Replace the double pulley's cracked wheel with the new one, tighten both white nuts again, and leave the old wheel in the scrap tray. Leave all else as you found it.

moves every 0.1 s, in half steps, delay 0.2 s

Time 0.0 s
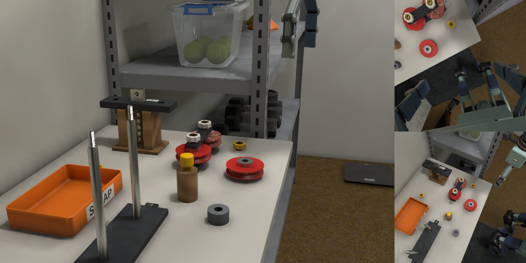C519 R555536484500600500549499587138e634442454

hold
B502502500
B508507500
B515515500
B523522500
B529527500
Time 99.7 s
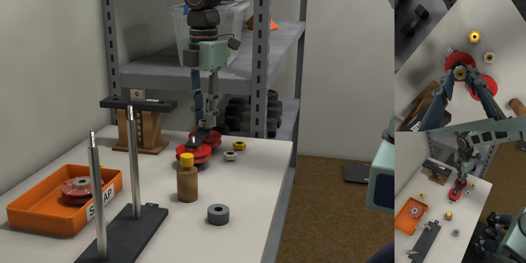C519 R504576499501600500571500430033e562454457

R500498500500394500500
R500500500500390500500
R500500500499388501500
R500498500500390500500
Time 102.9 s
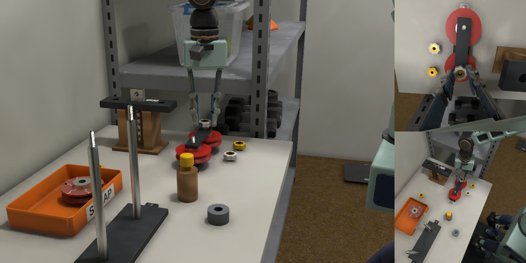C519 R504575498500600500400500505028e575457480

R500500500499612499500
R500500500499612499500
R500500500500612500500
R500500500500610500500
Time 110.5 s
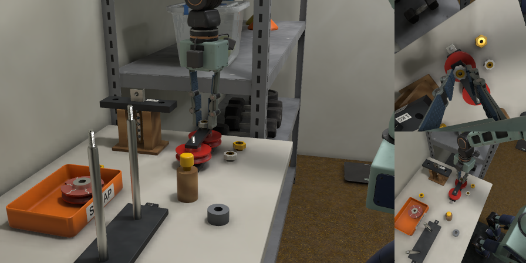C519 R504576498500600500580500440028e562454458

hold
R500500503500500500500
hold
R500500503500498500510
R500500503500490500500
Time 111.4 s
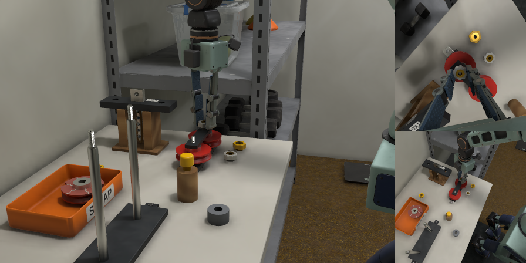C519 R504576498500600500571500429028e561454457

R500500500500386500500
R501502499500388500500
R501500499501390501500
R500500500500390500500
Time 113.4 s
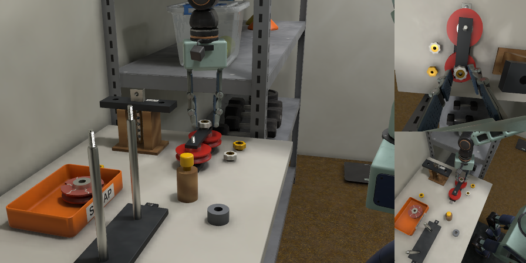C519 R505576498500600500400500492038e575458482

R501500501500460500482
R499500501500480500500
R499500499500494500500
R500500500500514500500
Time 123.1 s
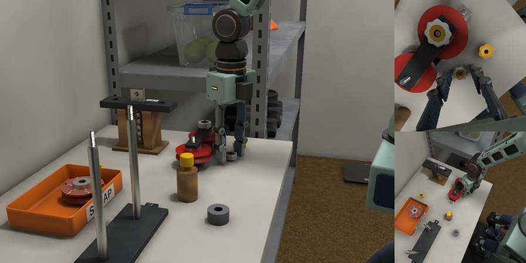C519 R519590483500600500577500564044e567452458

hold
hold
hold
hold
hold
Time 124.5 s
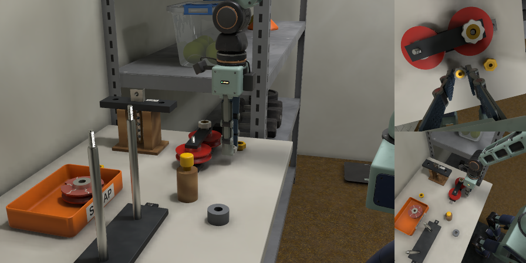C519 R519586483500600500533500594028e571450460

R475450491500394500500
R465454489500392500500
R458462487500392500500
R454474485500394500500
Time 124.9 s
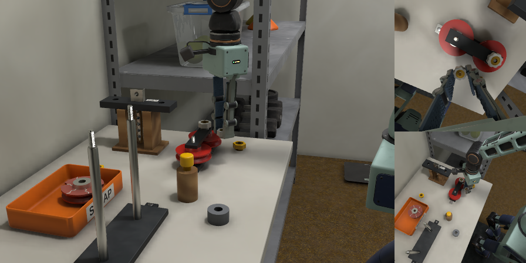C519 R515576482500600500456500590028e577448460

R453482484500394500500e486514529
R455492484500392500500
R461500487499392501500
R469506490499394501500
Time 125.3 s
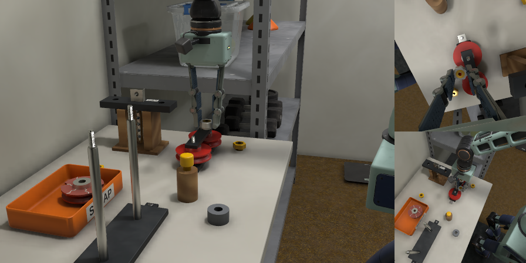C519 R504569478501600500402501521028e576450463

R480510494500400503500
R487510495500422503500
R494506497500452500500
R497504500500476500500
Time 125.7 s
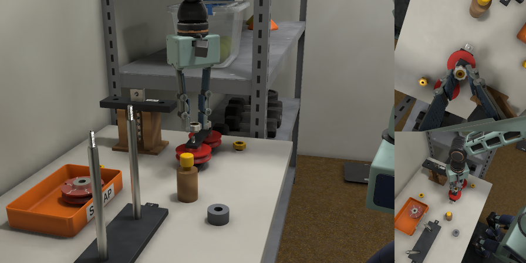C519 R498570477500600500415500448028e572454471

hold
hold
hold
hold
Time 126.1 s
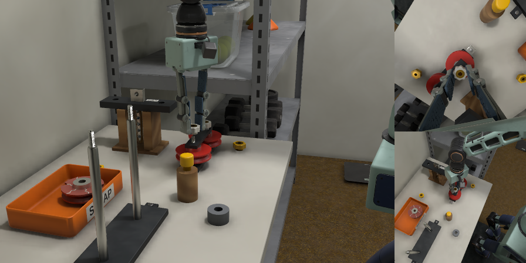C519 R498571477500600500424500435028e572455473

R500502500
R500506500
R501508499
R501510499
R500508500
R500508500
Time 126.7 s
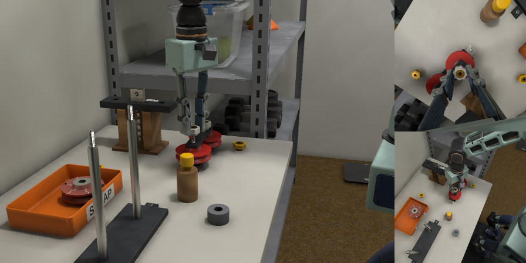C519 R498572476500600500424500435028e572455473

R500510500
R500510500
R500508500
R500508500
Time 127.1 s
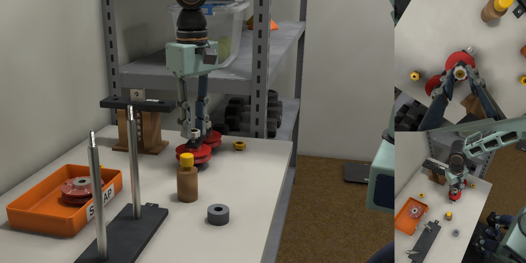C519 R498574476500600500424500435028e571456474

hold
hold
R500502500500514500500
R500502500500536500500
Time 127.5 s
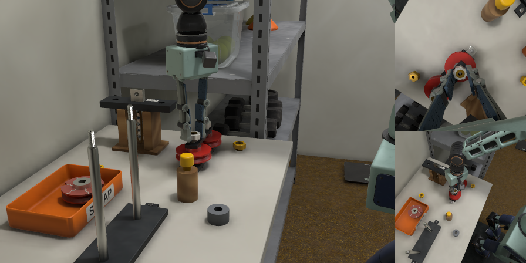C519 R498575477500600500424500435028e570456474

R500502500500566500500
R500502500500592500500
R500502500500604500500
R500502500499606499500
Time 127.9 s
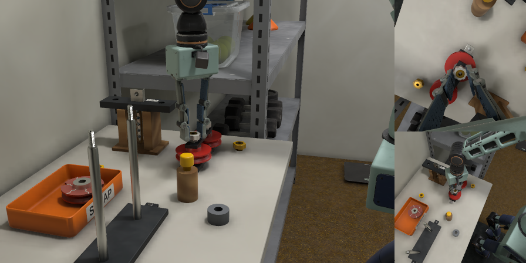C519 R498575477500600500409500458028e569455472

R500502500499606499500
R500502500500606500500
R500502500500606500500
R500502500499604499500
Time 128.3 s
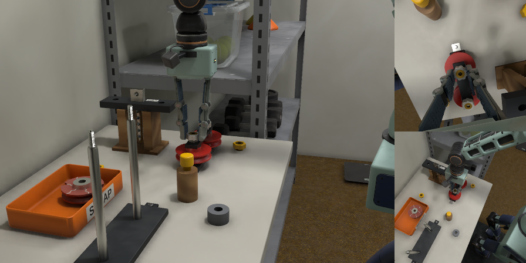C519 R498575477500600500406500534028e568454466

R500502500499606499500
R500502500500606500500
R500502500499608499500
R500502500499606499500
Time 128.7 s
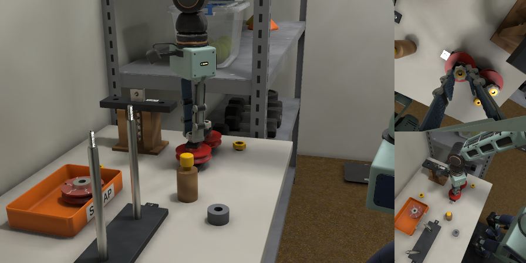C519 R498575477500600500449500586028e566453461

R500502500500606500500
R500502500500608500500
R500502500499606499500
R500502500500606500500
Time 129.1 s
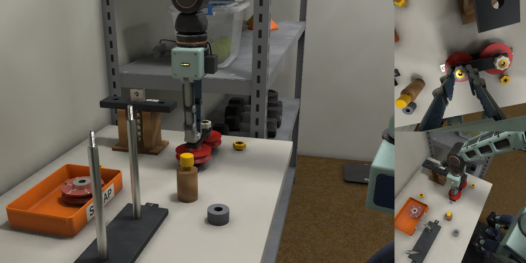C519 R498575476500600501536499593028e565452456

R500502500499606501500
R499502501499606501500
R499502501500606500500
R499502501500606500500
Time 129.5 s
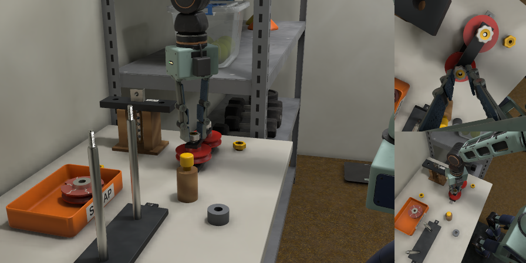C519 R498575476500600500592500539028e563452452

R500502500499606501500
R500502500499606501500
R500502500500602500500
R499502501500594500500
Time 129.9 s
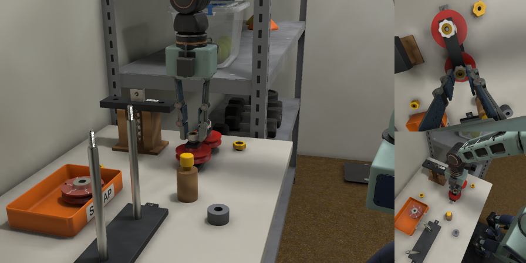C519 R498576476500600500592500461028e561453447

R499502501500556500500
R500502500500520500500
hold
hold
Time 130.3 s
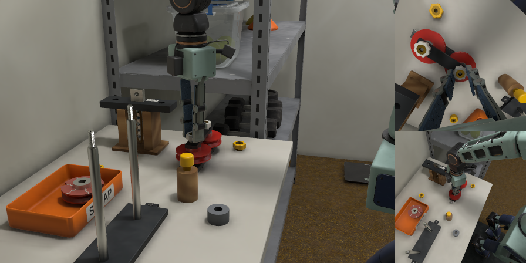C519 R498576476500600500552500415028e560453444

R500502500500490500510
R500502500500476500500
R500502500500442500500
R500500500500408500500
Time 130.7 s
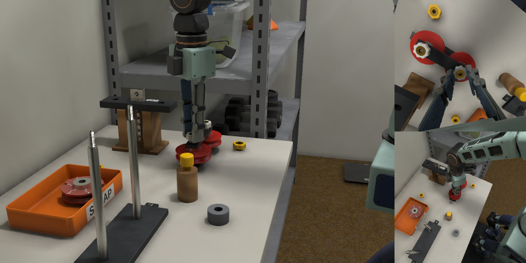C519 R498576476500600500553500415028e560453444

R499498501500392500500
R499498501500390500500
R500498500500390500500
R500500500499388501500
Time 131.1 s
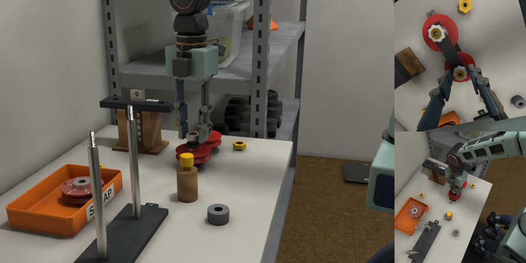C519 R498576476501600500587500450038e561453447

R500500500499388501500
R500500500500390500500
R500498500500390500500
R500500500500392500500
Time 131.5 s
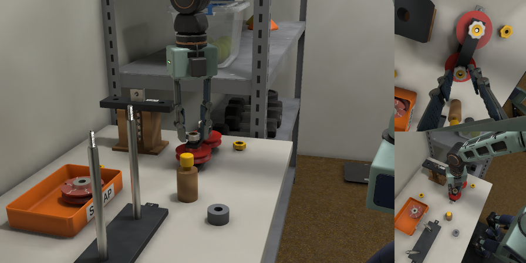C519 R498576477500600500591500540038e563453452

R500500500500388500500
R500500500500388500500
R500500500500390500500
R500500500500392500500
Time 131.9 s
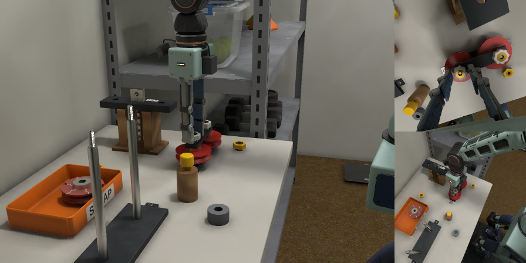C519 R498576477500600500542500591038e564453456

R500500500500390500500
R500500500499390501500
R500500500499388501500
R500502500500388500500e510504532
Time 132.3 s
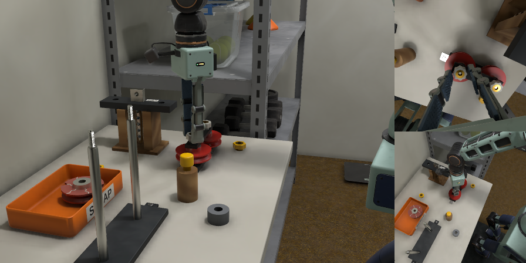C519 R498575477500600501452500588038e566453461

R500502500500388500500
R500500500500390500500
R501500499500396500500
R500500500501408501500
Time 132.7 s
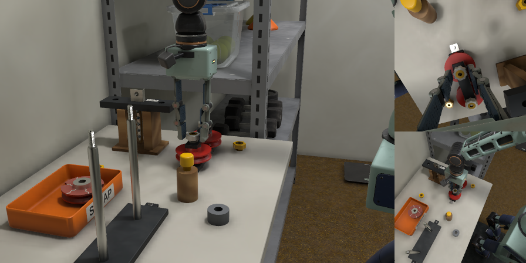C519 R498576477500600500403500523038e568454467

R501500501499432501500
R500500500500460500482
R500500500500482500500
hold
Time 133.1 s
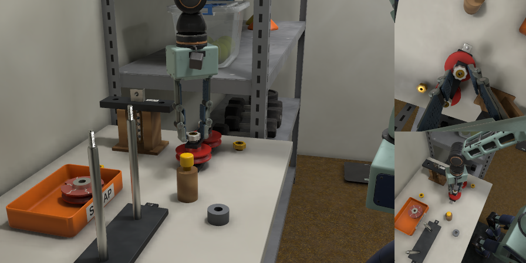C519 R498575477500600500409500458038e569455472

R501500501500514500500
R500500500500536500500
R500500500500568500500
R500500500500596500500
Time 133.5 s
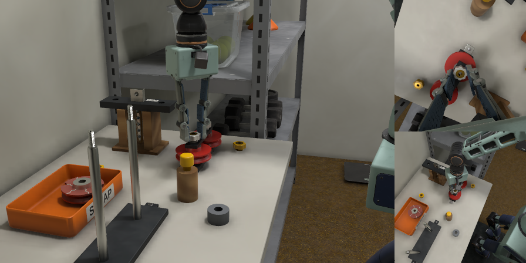C519 R498575477500600500413500451028e569455472

R500500500500610500500
R500500500500612500500
R500500500500610500500
R500500500499610499500
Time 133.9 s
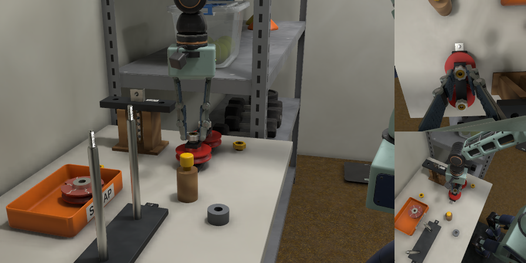C519 R498576477500600500401500517028e568454467

R500500500499612499500
R500500500499612499500
R500500500499612499500
R500500500499612499500
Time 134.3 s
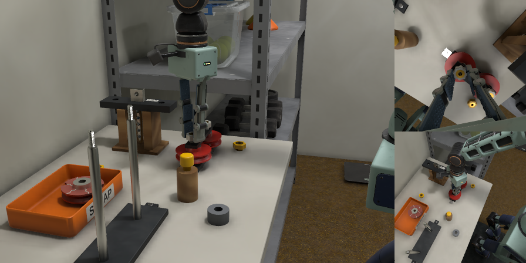C519 R498576477500600500445500584028e566453462

R500500500499610499500
R500500500500612500500
R500500500500610500500
R500500500499612501500
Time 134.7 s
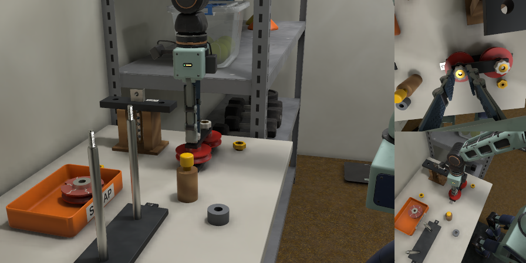C519 R498576476500600500526500597028e564452457

R500500500500612500500
R499500501500612500500
R499500501500610500500
R499500501500610500500
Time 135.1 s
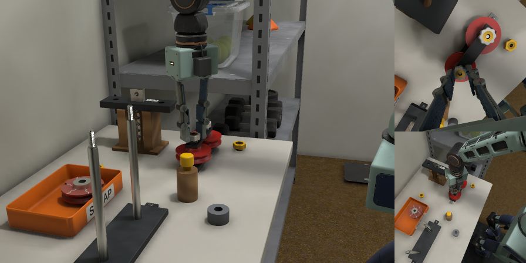C519 R498576476500600500589499545028e563452452

R500500500500612500500
R499500501500610500500
R499500501500608500500
R499500501500598500500
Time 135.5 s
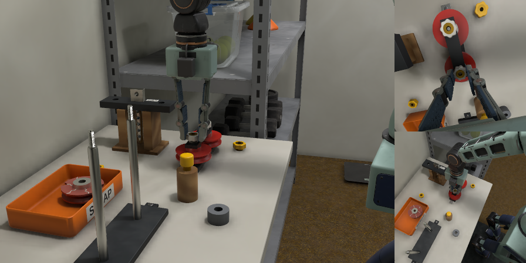C519 R498576476500600500593500464028e561453447

R499500501500560500500
hold
hold
hold
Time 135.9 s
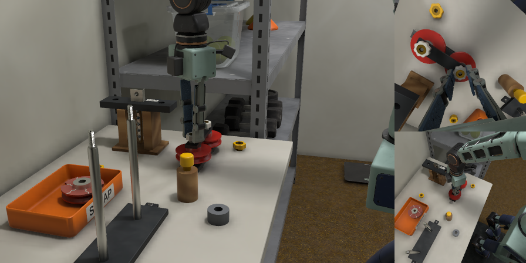C519 R498576476500600500552500414028e559453444

R499500501500490500510
R499500501500476500500
R499500501500440500500
R501500499500406500500
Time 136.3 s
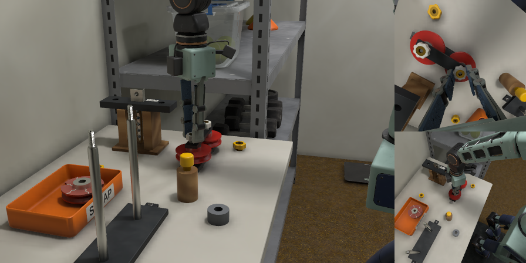C519 R498576476500600500552500415028e559453444

R501500499500392500500
R500500500500390500500
R500500500500390500500
R500500500500388500500
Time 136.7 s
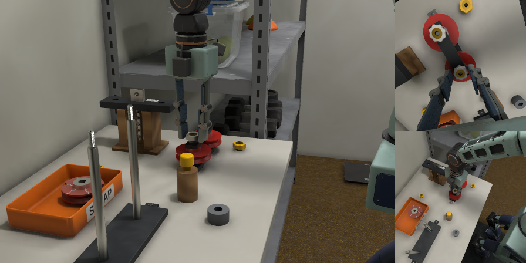C519 R498576476500600500592500460038e561453447

R500500500500390500500
R500500500500390500500
R500500500500388500500
R500500500500390500500
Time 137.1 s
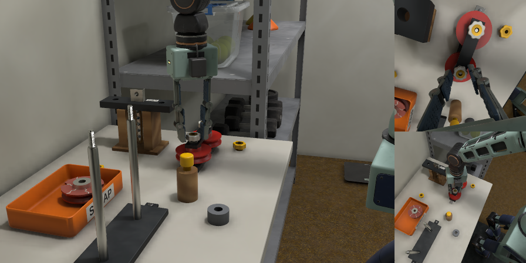C519 R498576477500600500592500540038e563452452

R500500500500390500500
R501500499500390500500
R501500499500388500500
R500500500500390500500
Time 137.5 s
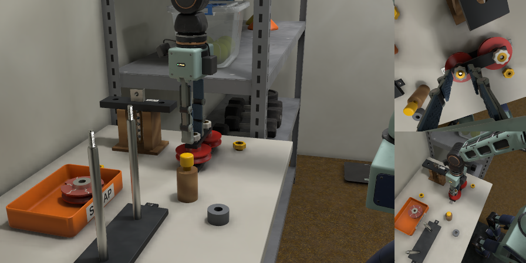C519 R498576477500600500532500595038e564452456

R500500500500390500500
R500500500500390500500
R500502500500390500500
R500502500500390500500
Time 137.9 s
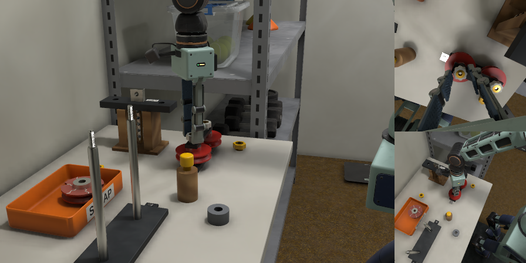C519 R498576476500600500461500592038e566453461

R500500500500388500500e511508533
R500498500500390500500
R501500501500396500500
R500500500500406500500
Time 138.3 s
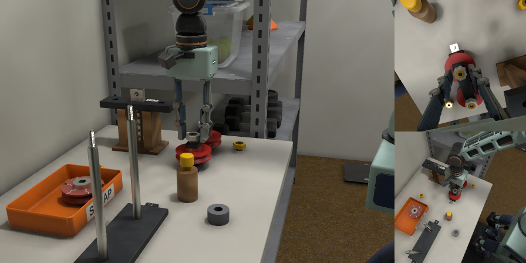C519 R498576476500600500403500523038e568454467

R500500500500434500500
R500500500500460500482
R500500500500480500500
hold
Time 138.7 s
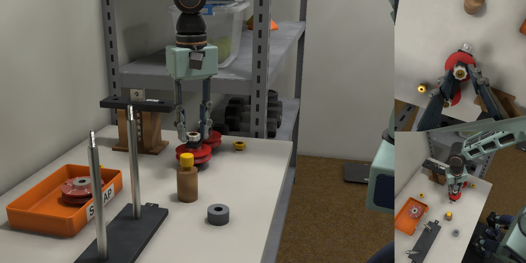C519 R498576477500600500409501458038e569456472

R500500500499514501500
R500500500499536501500
R500500500500568500500
R500500500500598500500
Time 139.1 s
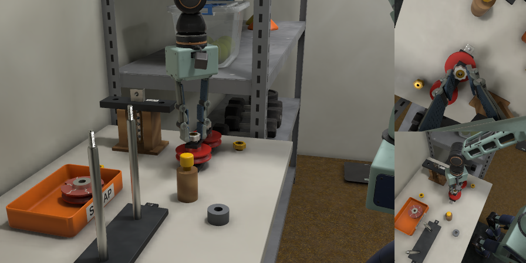C519 R498576477500600500411500454028e569456472

R500500500501610499500
R500500500501610499500
R500502500500610500500
R500502500500610500500
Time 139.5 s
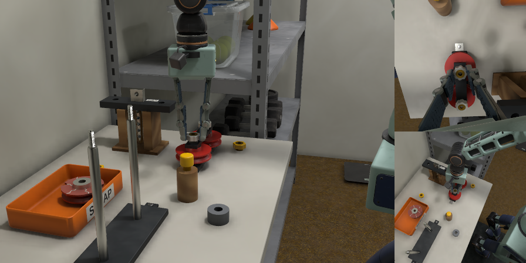C519 R498576477500600500400500506028e568454467

R500502500499612499500
R500502500499612499500
R500502500499612499500
R500500500499612499500
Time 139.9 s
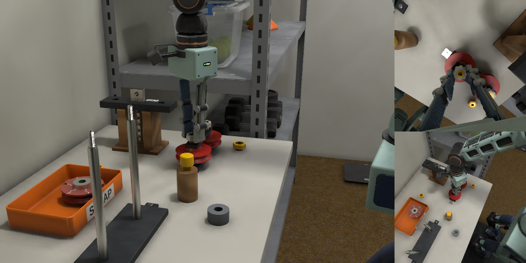C519 R498576476500600500446500584028e566453462

R500500500499610499500
R500500500500610500500
R500500500500612500500
R500500500499610501500
